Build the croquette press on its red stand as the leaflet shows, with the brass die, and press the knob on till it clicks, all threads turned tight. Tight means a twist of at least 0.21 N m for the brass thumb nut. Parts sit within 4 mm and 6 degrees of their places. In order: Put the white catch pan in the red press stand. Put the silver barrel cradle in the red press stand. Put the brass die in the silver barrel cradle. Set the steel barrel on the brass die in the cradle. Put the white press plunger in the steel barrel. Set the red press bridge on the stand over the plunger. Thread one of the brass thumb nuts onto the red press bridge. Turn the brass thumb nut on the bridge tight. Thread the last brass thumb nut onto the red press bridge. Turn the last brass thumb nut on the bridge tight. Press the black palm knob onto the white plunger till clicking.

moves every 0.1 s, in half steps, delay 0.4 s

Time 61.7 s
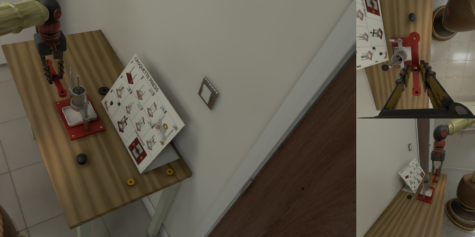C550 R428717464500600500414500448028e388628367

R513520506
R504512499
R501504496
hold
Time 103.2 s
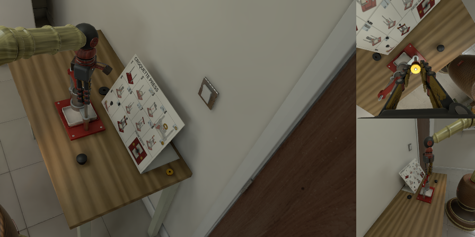C550 R456732456499600499473499404027e400634372

R501496496498612501500
R501496497498612501500
R501496497500610500500
R501496497500610500500
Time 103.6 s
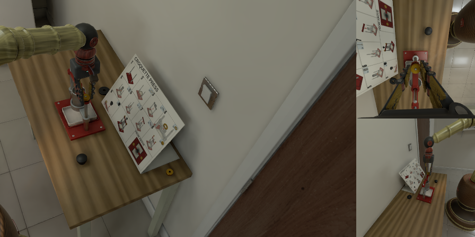C550 R456733456500600499411499454027e400634372

R501496497500612500500
R501496497500612500500
R501496497500608500500
R499496496500590500500
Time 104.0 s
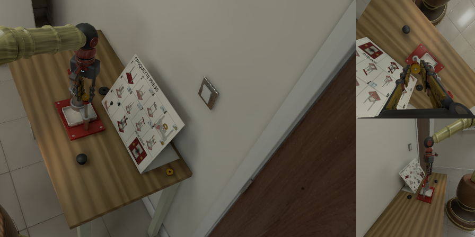C550 R456733456499600499405500533027e400634372

R501496497499566498500
R501496497500538500500
hold
hold
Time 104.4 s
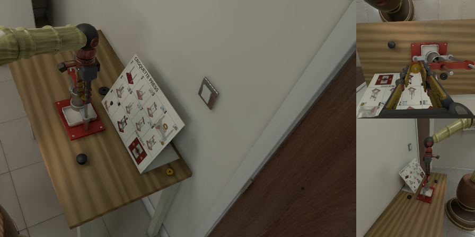C550 R456733456499600499456500590028e400634372

R501496497499512498500
R501496497499524498500
R501496497502526499500
R499496498502522499500
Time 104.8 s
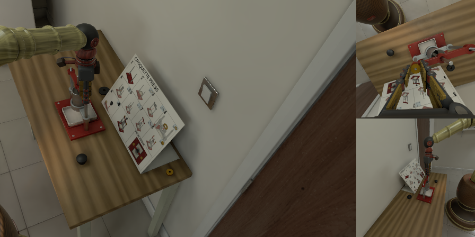C550 R456733456498600499477500597027e400634372

hold
hold
hold
R501496497500502500514
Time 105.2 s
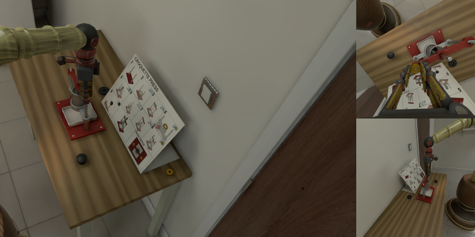C550 R456733455499600499491500600027e400634372

hold
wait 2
R499496496
hold
R499490496
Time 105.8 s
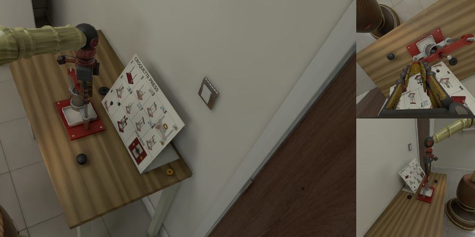C550 R456733456499600499494501600028e400634372

R499480496
R506466494
R518456484500498500500
R538460468501490502500
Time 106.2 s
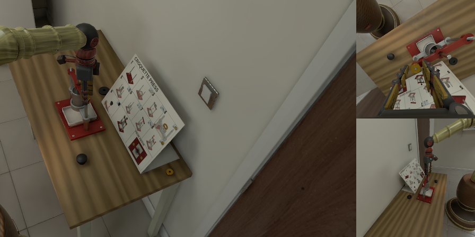C550 R456732455499600499494501600041e400634372

R563472454503478501500
R580486444505466503500
R587498438505454503500
R587506438507448502506
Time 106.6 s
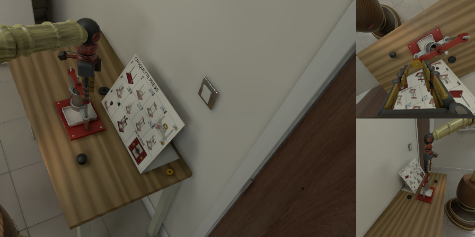C550 R459726454499600499493501600041e400633371

R585510438506446500500
R585512438508446497500
R587516438508446497500
R587520439509446497500
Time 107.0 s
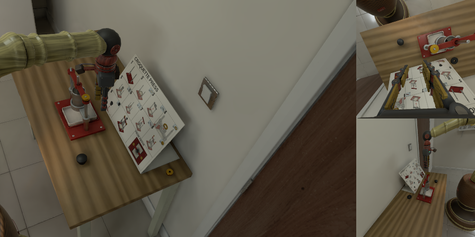C550 R475724442496600503466496594041e405633367

R586524442509444497500
R584528443509444495500
R584532443510446492500
R583536445510446491500
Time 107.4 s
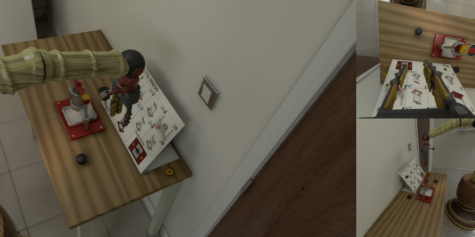C550 R494727429494600507432491573047e414635364

R582540448510444491500
R582546454511444490500
R583552458511444488500
R579558465510446486500
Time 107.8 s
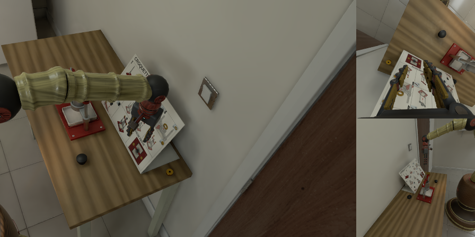C550 R512734417493599512409489539047e425640361

R574564475508452487500
R568572490505464490500
R559576508504480494500
R546574518501492496500
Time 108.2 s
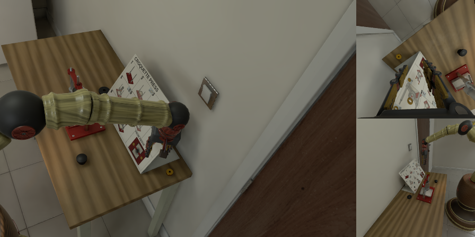C550 R530745408493598517400493498047e438648359

R532566525501496496500
R519554525
R508544518
R502532512
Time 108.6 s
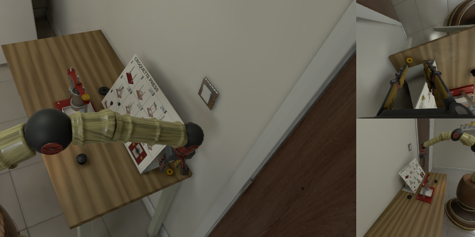C550 R545761406493598520403498476047e452661359

R500522506
R499508503500500500500
hold
hold
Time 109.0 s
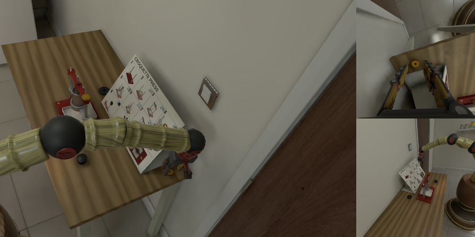C550 R549773410494598520403500475047e458670363

hold
hold
R494498502
hold
R494496502
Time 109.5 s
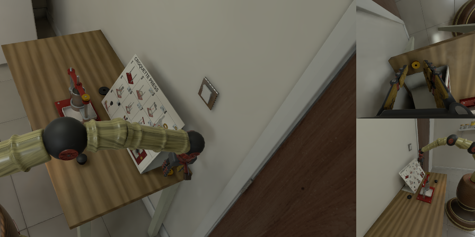C550 R549776411494598520403500475047e459672363

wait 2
R498496501
R497502503
R494510506
R492522509
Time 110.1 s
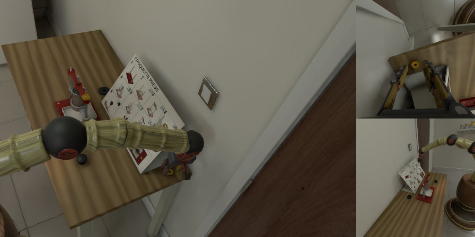C550 R549776411494598520403500475047e459672364

R494528508
R496528506499500498474
R497520503
R496510501
hold
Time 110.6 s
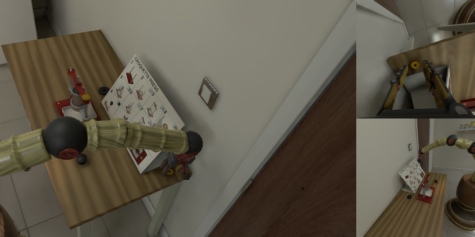C550 R548778412494598520403499475047e460673364

hold
hold
hold
hold
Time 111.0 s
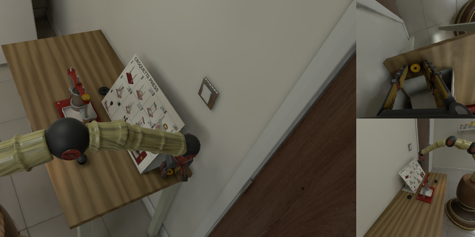C550 R548784413495598520403500475047e460675365

hold
hold
R498496501500500500490
hold
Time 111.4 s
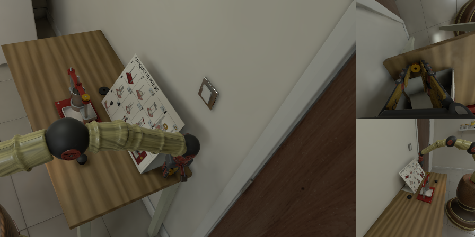C550 R548784413495598520403500475029e460675365

hold
hold
hold
hold
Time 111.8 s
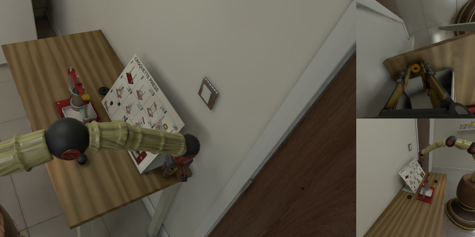C550 R548784413495598520403500475028e460675365

hold
R497486499
R495472497
R491450490
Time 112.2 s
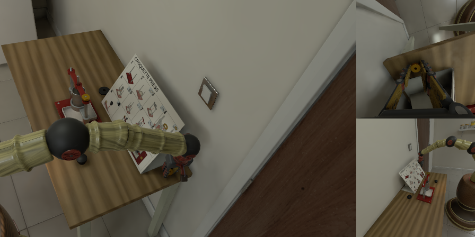C550 R548784413495598520403500475028e460675365

R481436481500502500500
R465422470500500500500
R449416462500496500500
R439412468500488500500
R432414480499480503500
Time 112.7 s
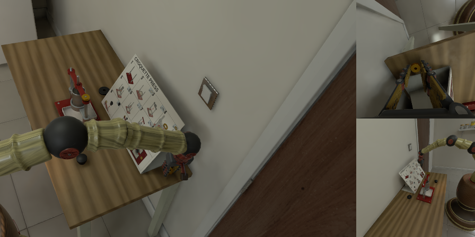C550 R547779413495598520403500475028e459672364

R429418501499474503500
R426422518499468503500
R425424535498464501500
R427428547498462501500
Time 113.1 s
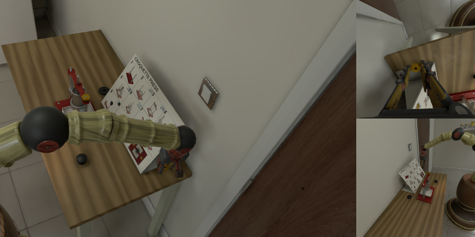C550 R538763406495598520404501472028e448658359

R428434557501460502500
R430442563501460502500
R432448567501460502500
R432452569501460502500
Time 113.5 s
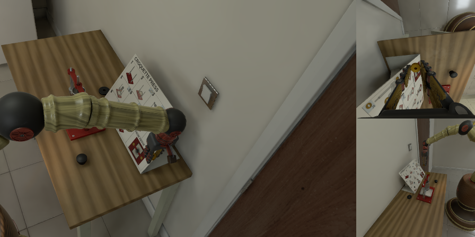C550 R523746409491598518412501452028e436647358

R433454571501462502500
R433458573500462500500
R433462573500462500500
R433466571501462502500
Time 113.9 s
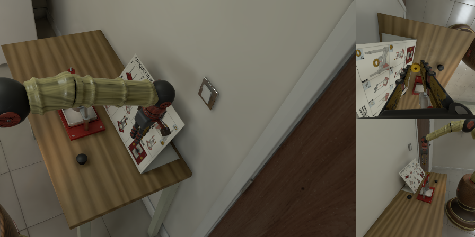C550 R509734422486598514430500429028e429643363

R435468570503462501500
R435472570503462501500
R433476571501462502500
R432478569500462500500
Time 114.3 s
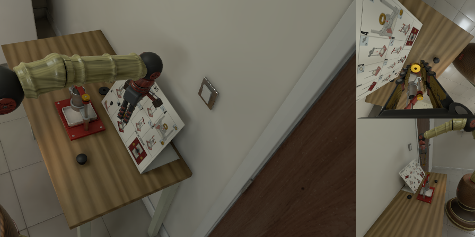C550 R495726437483598509452500412028e423641369

R432480569502462499500
R430482568503462501500
R427486566501462502500
R427490566501462502500
